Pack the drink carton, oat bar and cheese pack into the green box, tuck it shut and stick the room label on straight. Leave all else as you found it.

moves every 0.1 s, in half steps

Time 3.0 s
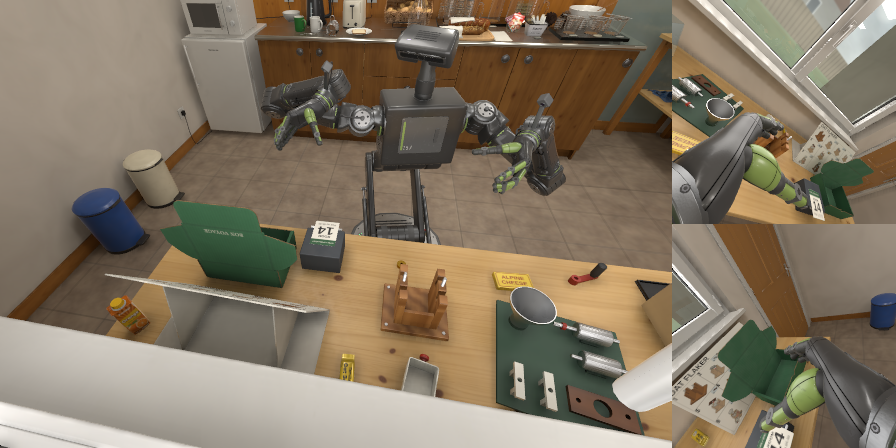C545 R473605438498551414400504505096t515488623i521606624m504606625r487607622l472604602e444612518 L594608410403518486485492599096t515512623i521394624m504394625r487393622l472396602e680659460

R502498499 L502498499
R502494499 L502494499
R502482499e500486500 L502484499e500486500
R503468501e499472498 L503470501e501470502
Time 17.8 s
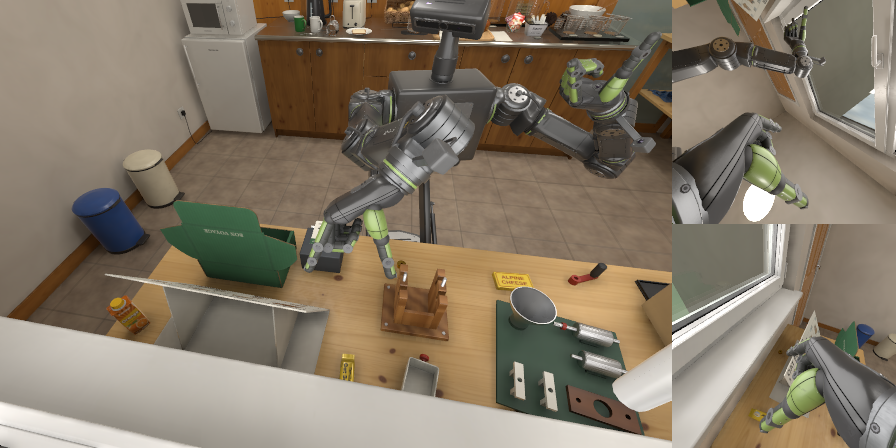C545 R503584315495588453400500510072t515488623i515606624m506544574r490540566l479539560e515585398 L613537383478408467597476502071t515512623i515394624m506457574r490460566l479461560e694622435

L561496437578520554500
L559514431578518554500
L554532430577518552500e512492517
L550548432579516551500e512494517
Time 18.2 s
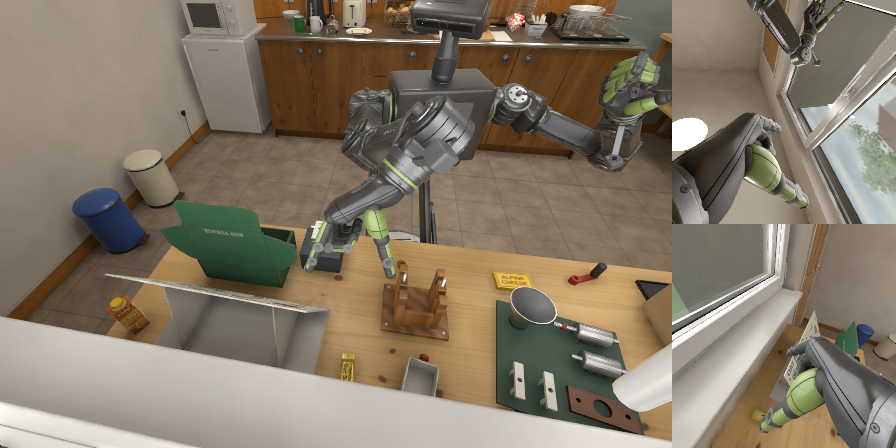C545 R503584315495588453400500510072t515488623i515606624m506544574r490540566l479539560e515585398 L627543365502439421597521487071t515512623i515394624m506457574r490460566l479461560e698620439

R499498503 L544560438580512548500e512490517
L534570446580512548500e511490513
L522576454579514551500
L509578465578516554500
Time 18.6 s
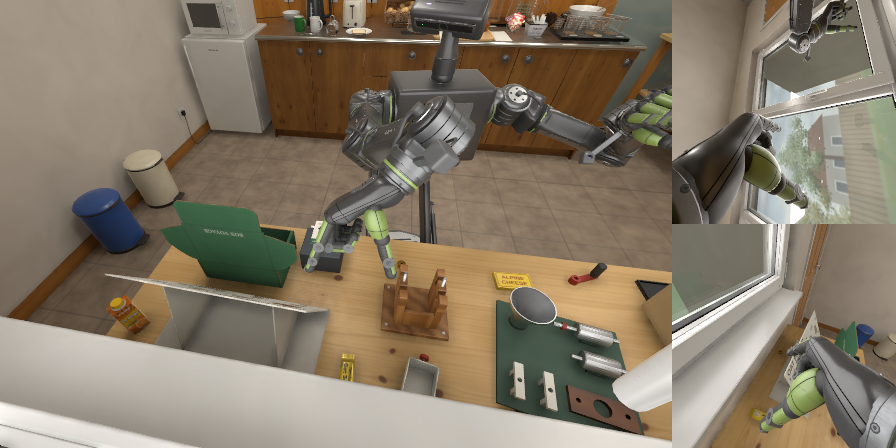C545 R503584315495588453400500510072t515488623i515606624m506544574r490540566l479539560e516584398 L635562353505498400580560503071t515512623i515394624m506457574r490460566l479461560e700618442

L502574476575514552500
L495576487571512547500
L490576497570512544500
L495590504578506547500
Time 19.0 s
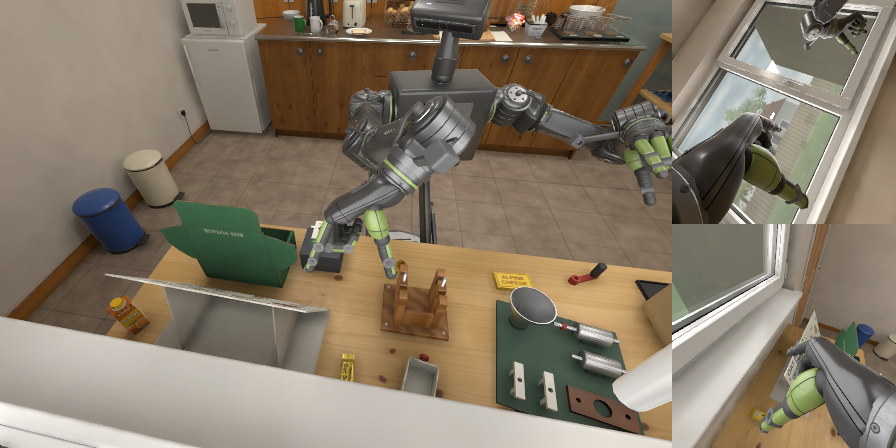C545 R503584315495588453400500510072t515488623i515606624m506544574r490540566l479539560e516584398 L633581350487550414556575535071t515512623i515394624m506457574r490460566l479461560e701616442

L500608513585500549500
L504614524586494547500
L505604532582492541500
L500588538574490536500
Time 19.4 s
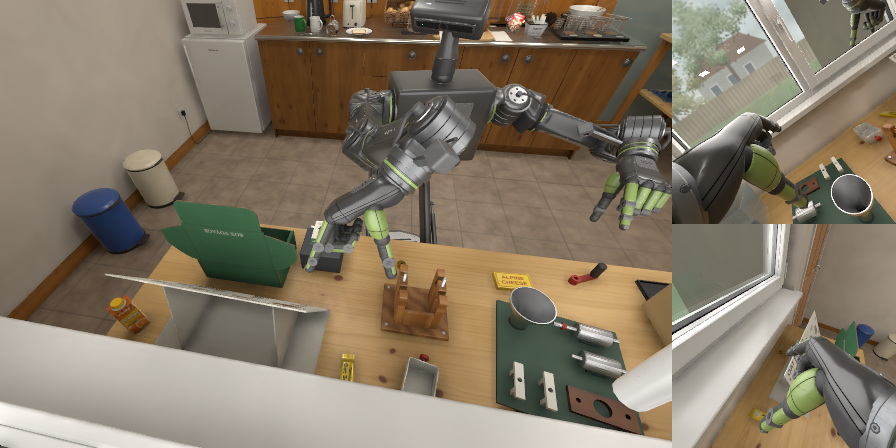C545 R503584315495588453400500510072t515488623i515606624m506544574r490540566l479539560e516584398 L634607357466584458530553580071t515512623i515394624m506457574r490460566l479461560e702617446

L500574542565488530500
L500560542559488524500
L499548539551490520500
L497538535544492517500
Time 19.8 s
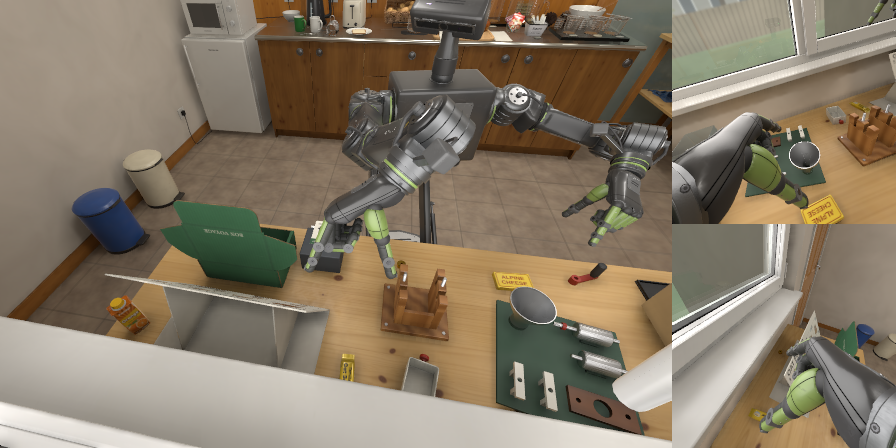C545 R503584315495588453400500510072t515488623i515606624m506544574r490540566l479539560e516584398 L633620367452587491516518597071t515512623i515394624m506457574r490460566l479461560e703617448

L500528530536494513500
L500518525527494510500
L498512518519496506500
L498506511511498502500
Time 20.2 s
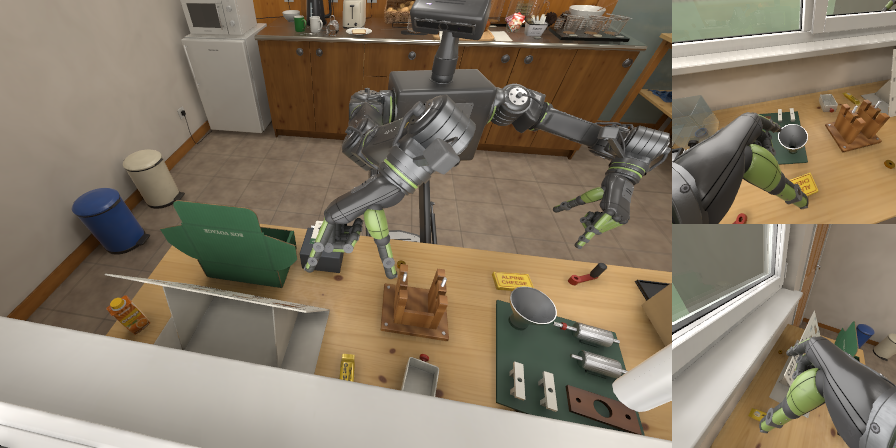C545 R503584315495588453400500510072t515488623i515606624m506544574r490540566l479539560e516584398 L633625372446584506511500599071t515512623i515394624m506457574r490460566l479461560e704617449

hold
hold
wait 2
L497496503
L495494504
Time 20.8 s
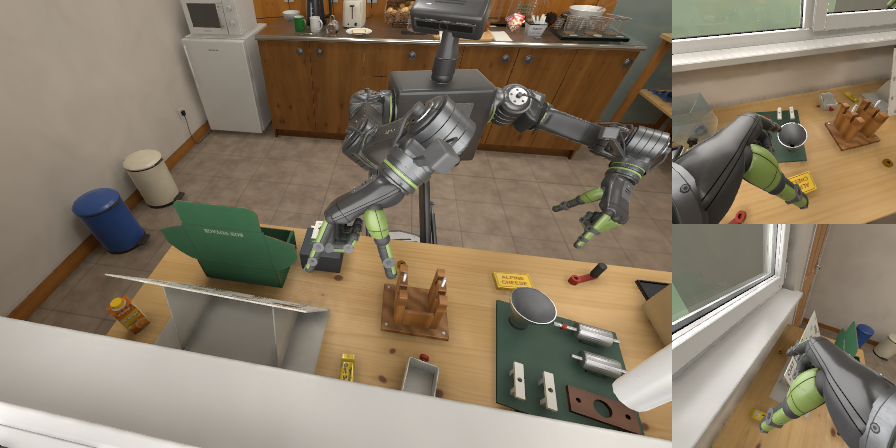C545 R503584315495588453400500510072t515488623i515606624m506544574r490540566l479539560e516584398 L633625372446584506511500599071t515512623i515394624m506457574r490460566l479461560e704617449

hold
hold
hold
R497510503t500511502i500489502 L499510503t500489502i500511502
R498524505 L499524503t500488501
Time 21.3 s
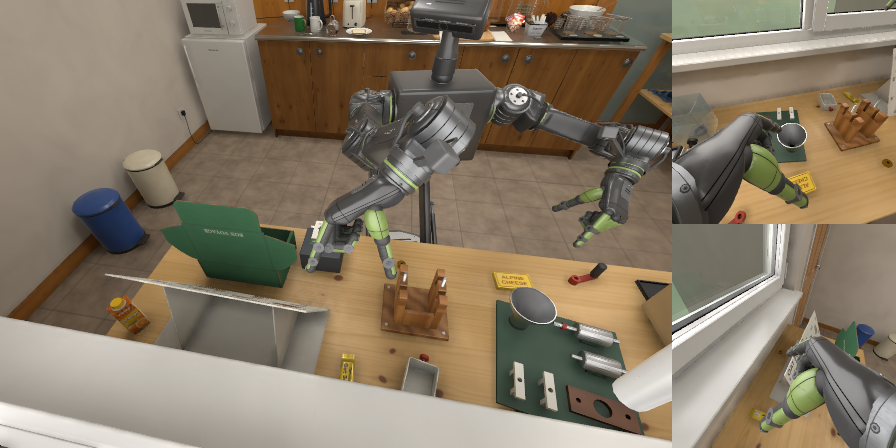C545 R503585315495588453400500510068t515490624i515602625m506544574r490540566l479539560e515585397 L633625372446584506511500599067t515510624i515398625m506457574r490460566l479461560e704617450

R497546503t500514501i500487501 L499544503t500488501
R497564503t500510500i500489500 L496562501t500497500i500504500
R497580503t500509499i500490499 L496580501i500501500
R499590504t500509499i500497499 L499590503t500491501i500508501m500500499r500500499l500499499
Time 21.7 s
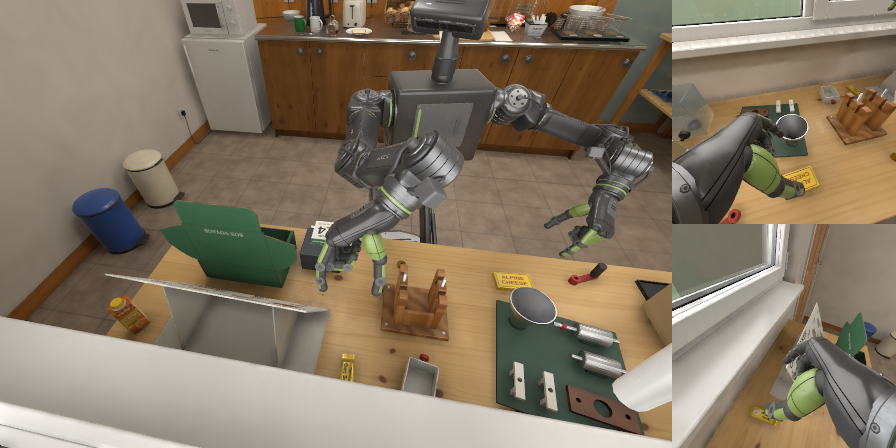C545 R503599315495588453401500510044t515506625i515586626m506544574r490540566l479539560e511598397 L633639372446584506511500599053t515500625i515407626m506457574r490460566l479461560e704621454

R498596505t500510500i500490500m500500499r500500499l500500499 L501594504t500498500i500502500m500500501r500499500l500499500
R498596505t500503500i500497500m500499500r500501500l501500500 L499594503t500489500i500511500m500500499r500499499l500500499
R497596503t500511499i500487499m500500499r500500499l500500499 L499590503t500503499i500498499m500500501r500500501l500500501
R499596503t500499500i500502500m500500501r500500501l500500501 L499582503t500491500i500508500m500500499r500500499l500500499e494520508
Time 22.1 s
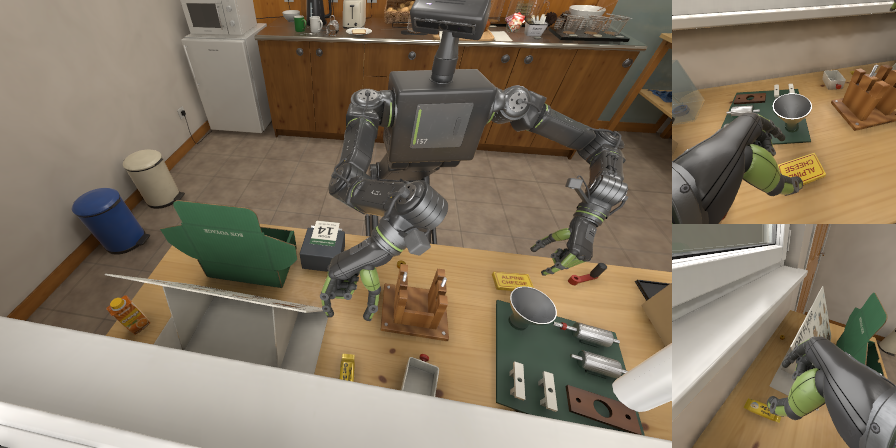C545 R503620315495588453401500510031t515515624i515578625m506543574r490540566l479539559e507615399 L633660372445584506511500599041t515492625i515415626m506457574r490460566l479461559e704626458

R499596504 L499564503497500499500t500506499i500494499m500500501r500500501l500500501
R499594504499500498500 L499544503
R498594505 L499524503
R497594503r500500499 L499510503
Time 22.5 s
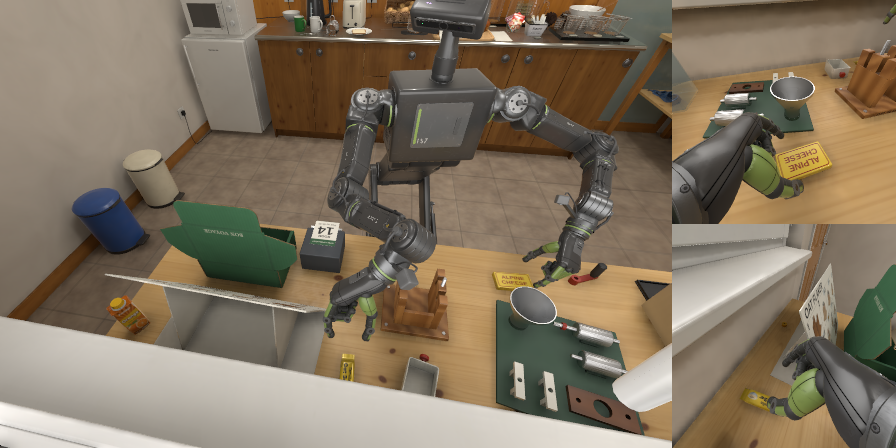C545 R503642315495588453401500510034t515513624i515581625m506544575r490540567l479539560e506628403 L633671373446584506511501599049t515497624i515410625m506457575r490460567l479461560e703629459

R499596503
R499594504 Ll500500499
R499582504
R499568503 L498496501
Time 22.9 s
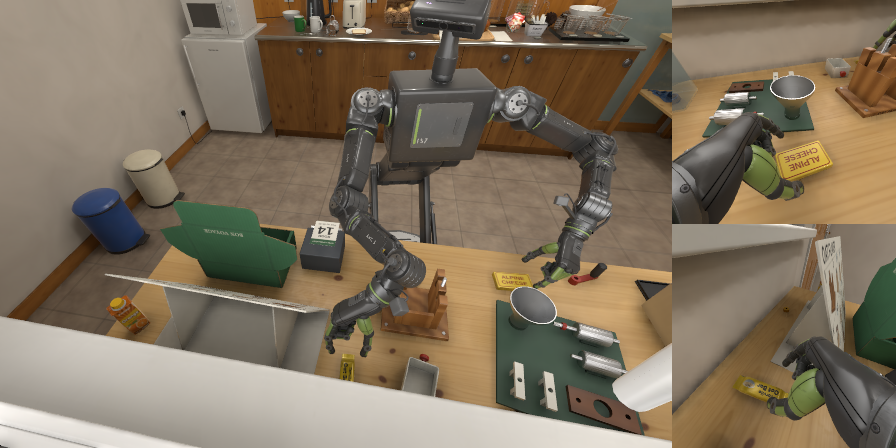C545 R503662316495588453401500511035t515513624i515581625m506544575r490540566l479539560e507637407 L633671373446584506511501599050t515498624i515409625m506457575r490460567l479461560e703629459

R499550503
R499532503
R499512503
R499502503
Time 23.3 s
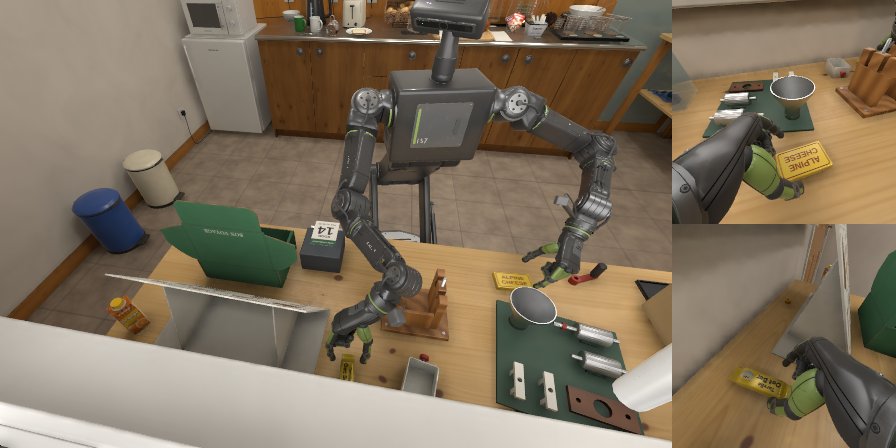C545 R503670316495588453401500511035t515513624i515581625m506544575r490540566l479539560e508640408 L633671373446584506511501599050t515498624i515409625m506457575r490460567l479461559e703629459

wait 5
R498498501
hold
hold
hold
R496504495
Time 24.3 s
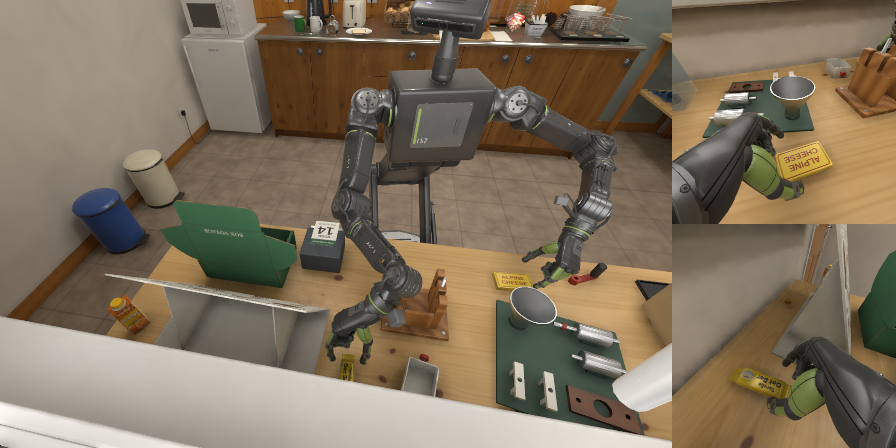C545 R503670315495588453401500511035t515513624i515581625m506544575r490540566l479539560e508640408 L633671372446584506511501599050t515498624i515409625m506457575r490460567l479461559e703629459

R496514489
R496526482500498500500
R497532480t500505500i500495500
R497528484
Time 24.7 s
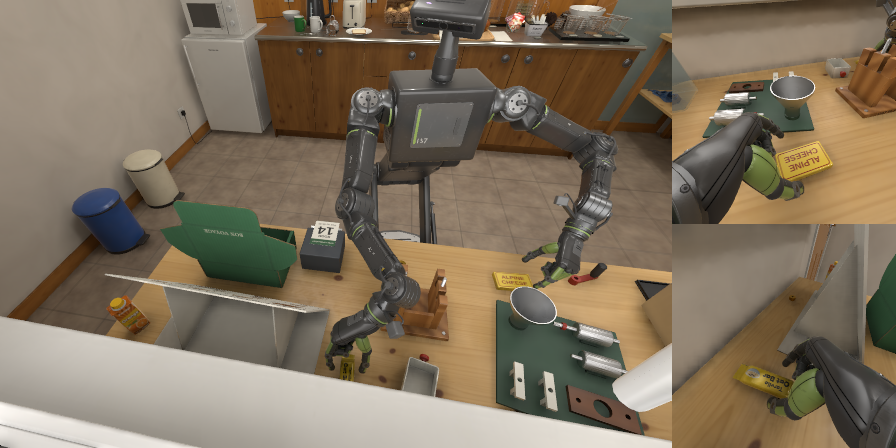C545 R503676311495588453400500510033t515514625i515580625m506544575r490540566l479539560e512638406 L633671372446584506511501599050t515498624i515409625m506457575r490460567l479461559e703629459

R497518491t500505500i500495500
R499508496t500504500i500495500
Rt500504500i500495500
Rt500504500i500495500
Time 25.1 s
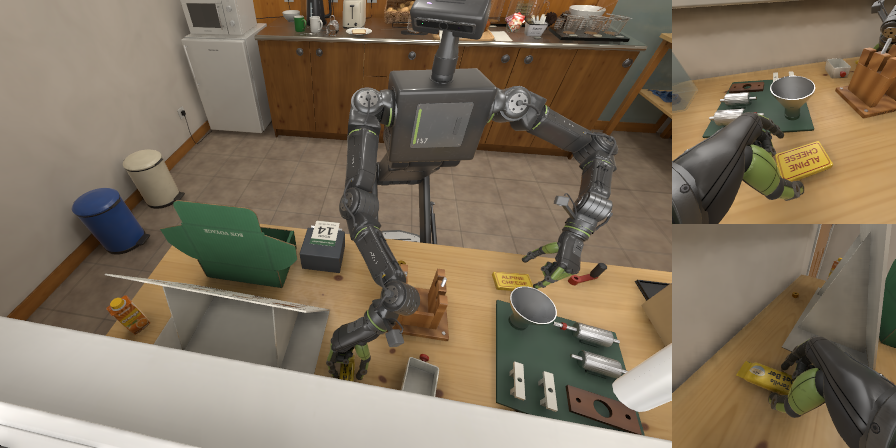C545 R502679310495588453400500510024t515520625i516573625m506544575r490540566l479539560e514637405 L633671372446584506511501599050t515498624i515409625m506457575r490460567l479461559e703629459

Rt500504500i500495500
Rt499504500i499495500
Rt499505500i499495500
Rt500505500i500495500
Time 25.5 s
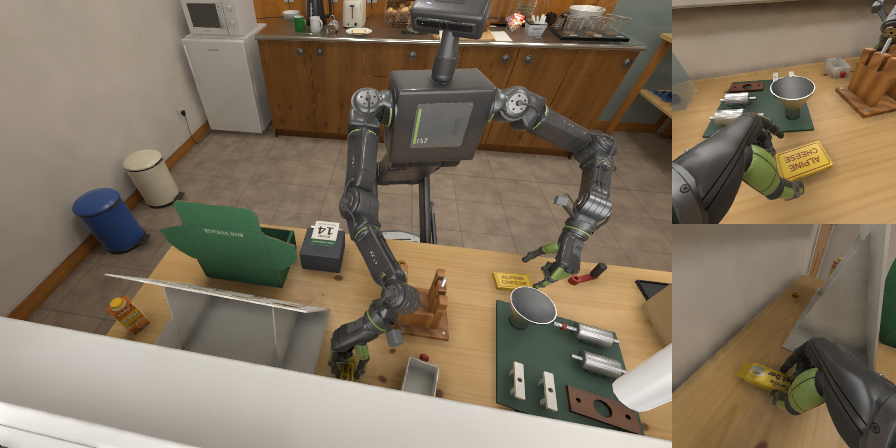C545 R502679310495588453400500510017t515524625i515568626m506544575r490540566l479539560e514637405 L633671373446584506511501599050t515498624i515409625m506457575r490460567l479461559e703629459

Rt500501500i500498500
Rt501505498i501494498m500500498r500500499l500500499
Rt501509497i502491497m500500497r500500497l501500497
Ri501491498m500500497
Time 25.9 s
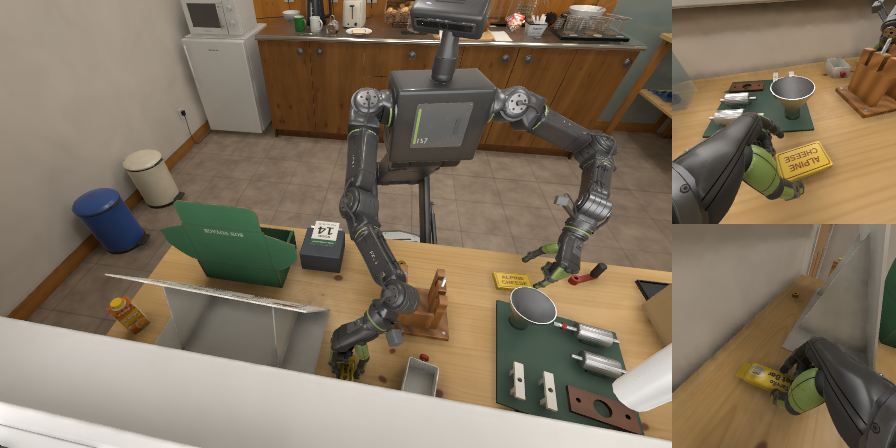C545 R502679310495588453400500510015t515525624i516566625m506544573r490540565l479539559e514637405 L633671373446584506511501599050t515498624i515409625m506457575r490460567l479461559e703629459

Rm500500497r500500497l501501497
Rm500500497r500500497l501500497
Rt500508499m500500497r500500497l500500498
Rm500500497r500500497l500500498
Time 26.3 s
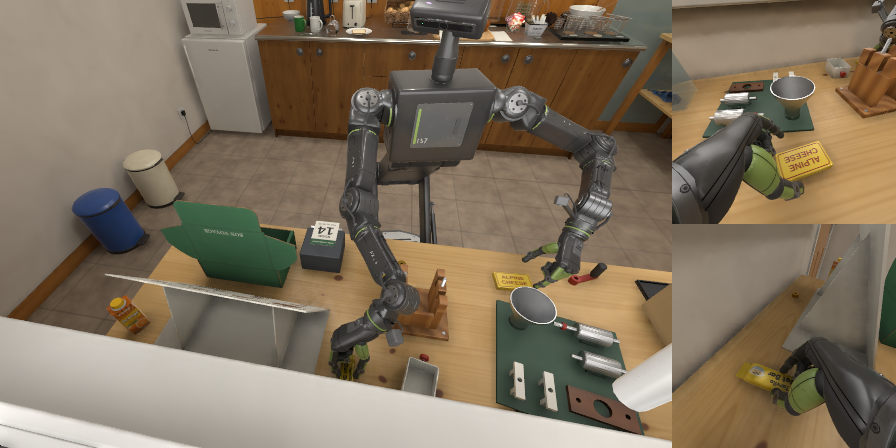C545 R502679310495588453400500510014t515526624i515566625m506544569r491540561l479539555e514637405 L633671373446584506511501599050t515498624i515409625m506457575r490460567l479461559e703629459

L494508502
Rm500500497r500501497l500501498 L488518502
L480530503502500499500
Rm500500497l500501498 L476536504t500493500i500507500
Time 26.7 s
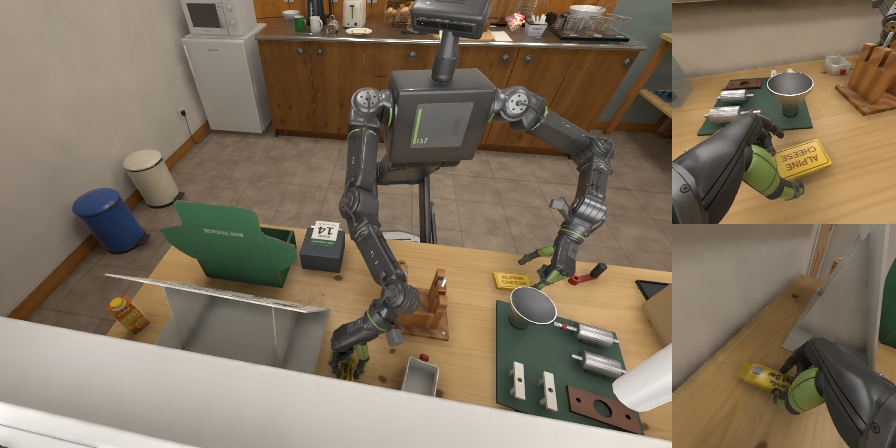C545 R502678310495588453400500510014t515526624i515566625m506544566r491541558l479540553e514637405 L631675373446584506511500599050t515498624i515409625m506457575r490460567l479461559e702632458

Rr499501499 L479530505
L485520505t500494500i500506500
Rm500501499r499501499l500501499 L492508503t500495500i500506500
L496502501t500495500i500506500
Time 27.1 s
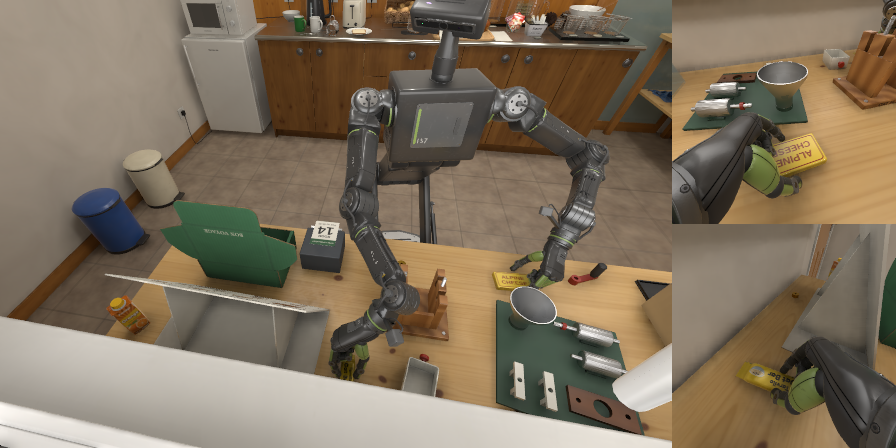C545 R502678310495588453400500510014t515526624i515566625m506544564r490541557l478541552e514637405 L628680373446584506511500599039t515491624i515417625m506457575r490460567l479461559e700635457

Lt500495500i500506500
Rr500502499 Lt500496500i500505500
Lt500498500i500502500m500500499r500500499
Lt500494500i500506500m500500498r500500498l500500499
Lt501489499i501511499m500500497r500500497l501500497
Lm500500497r500500497
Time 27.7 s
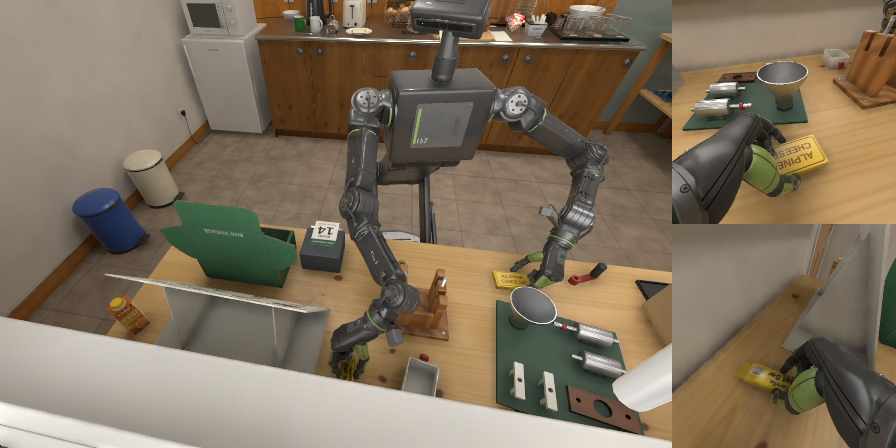C545 R502678310495588453400500510015t515526624i515566625m506545563r490543555l478542551e514637405 L627680373446584506511500599033t515487624i515422625m506457573r490460565l479461558e700635457

Lt501487499i501512499m500500497r500500497l501499497
Lm500500497r500500497
Li501512498m500500497r500500497l500500498
Lt500488499m500500497r500500497l500500498
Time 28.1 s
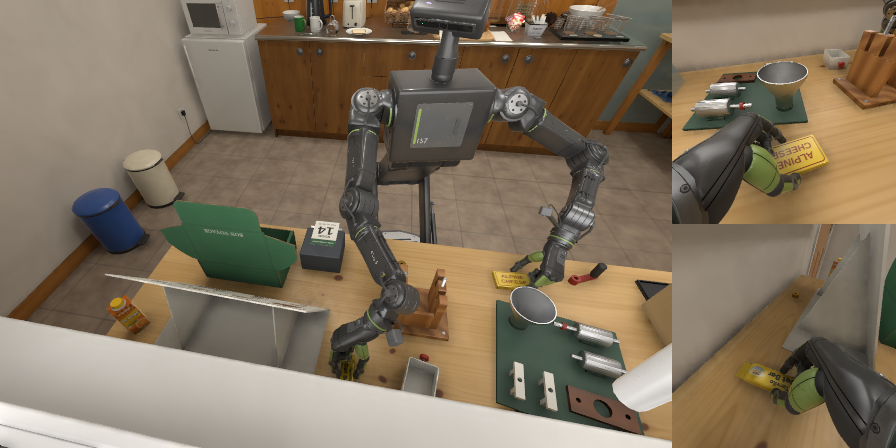C545 R502678310495588453400500510015t515526624i515566625m506545563r490543555l478542551e514637405 L628680373446584506511500599032t515487624i515422625m506457568r491460561l479460555e700635457

hold
Lm500500497r500499497l500499498
hold
R498494501 L498492501m500500497l500499498
R499486503 L498484501m500499498r499499499
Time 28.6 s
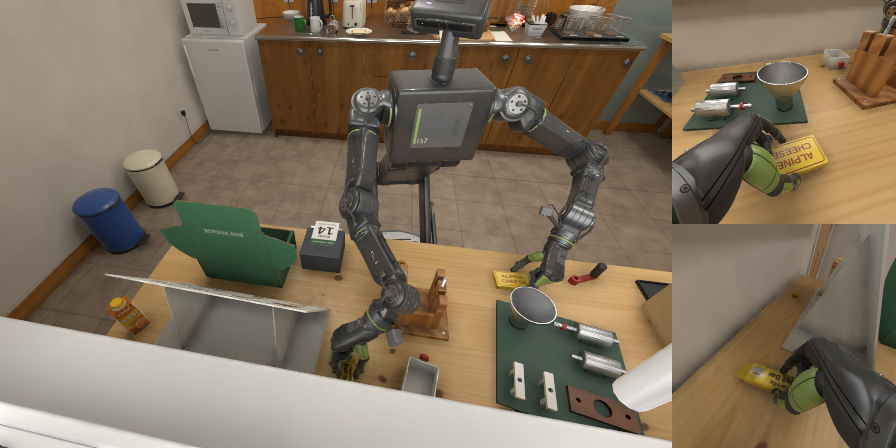C545 R502678310495588453400500510013t515527624i515565625m506545563r490543555l478542551e514637405 L628680373446584506511500599033t515487624i516422625m506456564r491459557l479459552e700635457

R501470504500498500500t500509498i501491498 L496468501
R505458507500494500500t500505499r500500501 L492450501
R509446514500488500500t500503499i500497499m500500501r500499501l501499501e470504506 L483432500500498500500t501487499m500499499r500499499l500499500
R516442522500482500500t500503500i500497500l500500501e462510511 L473420501
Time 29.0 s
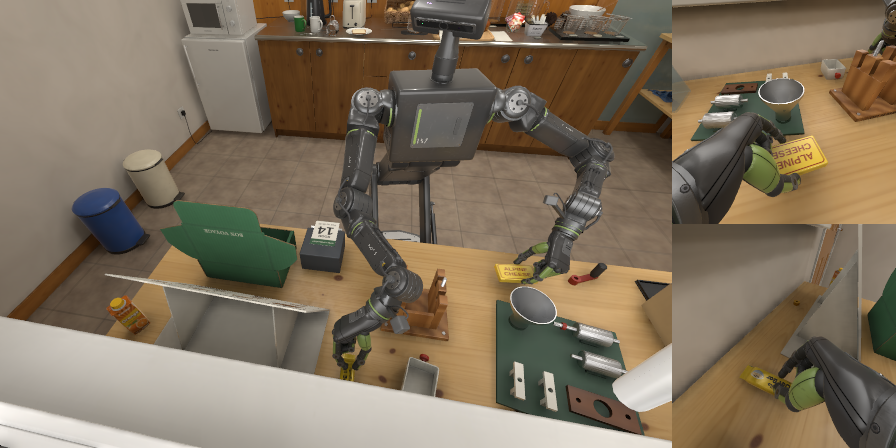C545 R504668312498588453400500503001t516535622i516557623m506545563r490543556l478541551e509637406 L625668373446584506510500599033t515487624i516422625m506455563r490458556l478458551e701633456

R516454522500482500500t500499502i500502502m500499511r500497510l501497508 L468430500
R509478514t499499502i499502502 L481464500
R501494504499496498500t500501501i500499501
Rt500504500i500496500l500500502
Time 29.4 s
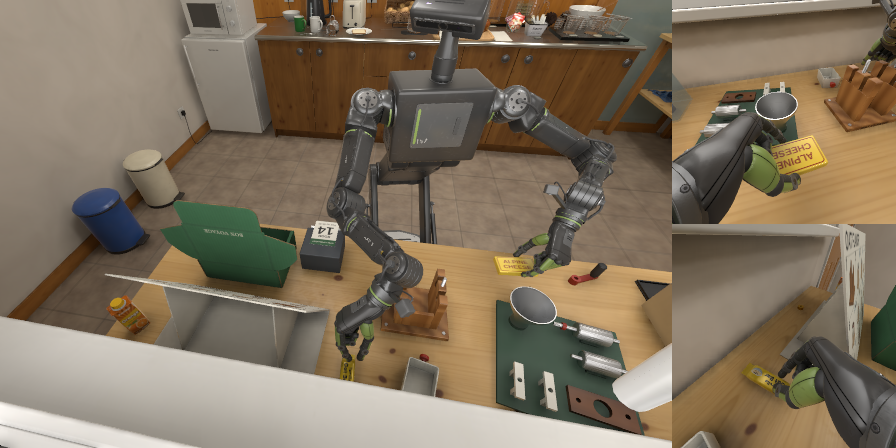C545 R506664314502588453400500496000t515535624i516558625m507544574r490540566l479539559e505639408 L622662372446584506510500599033t515487624i516422625m506455562r490457556l478458551e700632453

R498498501500500500500t500505500i501495500 L499498503
Rt500504500i501495500
Rt500504500i501495500
Rt500491500i499506500
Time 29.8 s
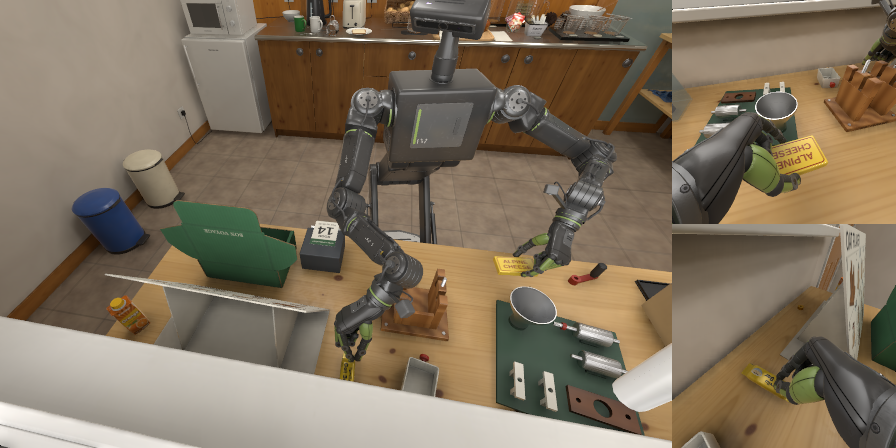C545 R506664314502588453400500496000t515539624i517553626m506544574r490540566l479539560e505639408 L622662373446584506510500599033t515487624i516422625m506455562r490457556l478458551e700632453

R499500503t500478500i498525500
R497502503500502500500t500474500i499528500
R496504501500504500500i499520499
R496504501500504500500
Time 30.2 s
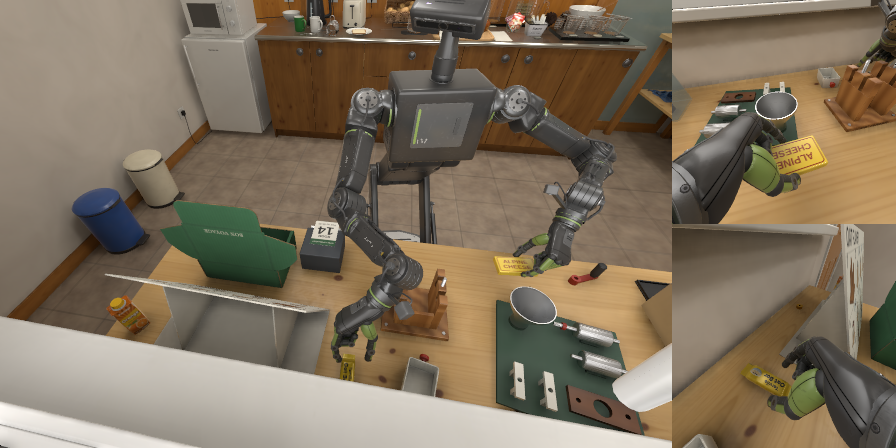C545 R506665314501588453400500498033t515514625i515580626m507544574r490540566l479539560e505639408 L622662373446584506510500599033t515487624i516422625m506455562r490457556l478458551e700632453

R496506501500504500500
R494508502500504500500
R494506502500504500500
R494506502499504498500
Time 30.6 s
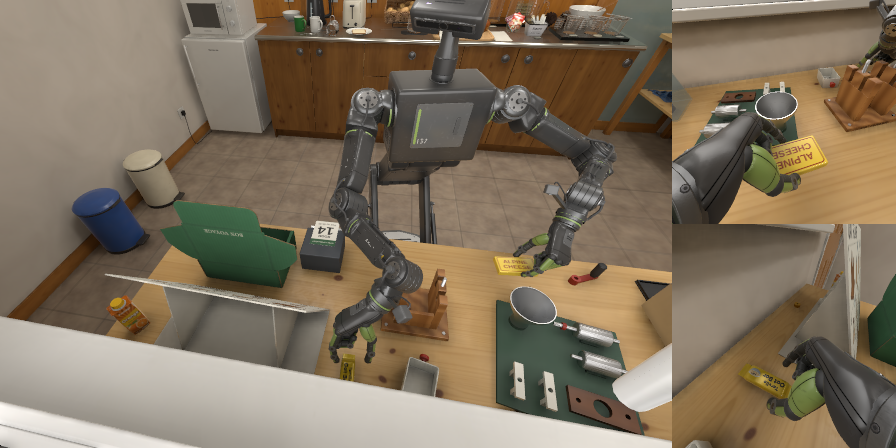C545 R505667314499588453400500501035t515512624i515581625m507544574r490540566l479539560e506639408 L622662373446584506510500599033t515487624i516422625m506455562r490457556l478458551e700632453

R494506502499504498500 Lt502487499
R494508502500506500500
R494508502
R496506501498504501500
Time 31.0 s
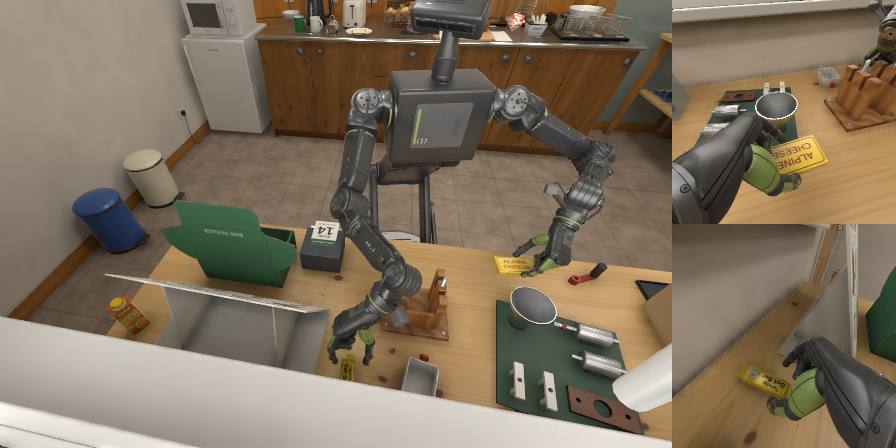C545 R504669314498588453400500504035t515512624i515581625m507544574r490540566l479539560e507639408 L622662373446584506510500599033t516487625i516422625m506455562r490457556l478458551e700632453

R495506504500506500500
R497506503500504500500
R494506502500504500500
R494508502500504500500
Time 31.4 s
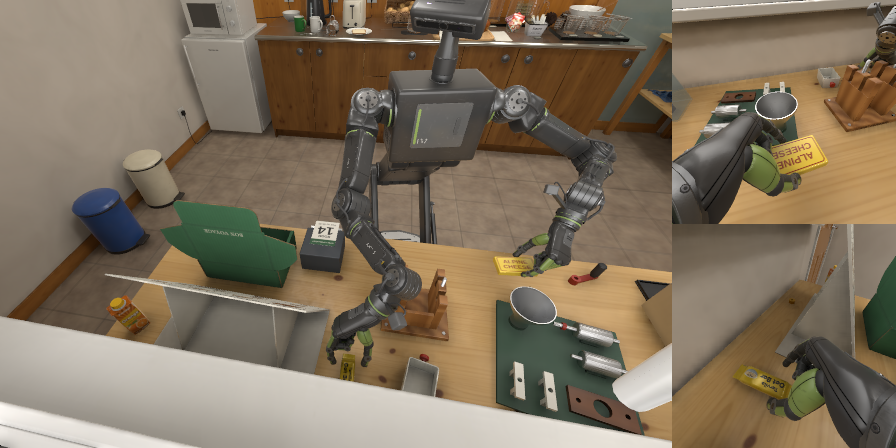C545 R503671314496588453400500508035t515512624i515581625m507544574r490540566l479539560e508639408 L622662373446584506510500599033t516487625i516422625m506455562r490457556l478458551e700632453

R494506502500504500500
R496508499500504500500
R494516496500504500500
R495522493
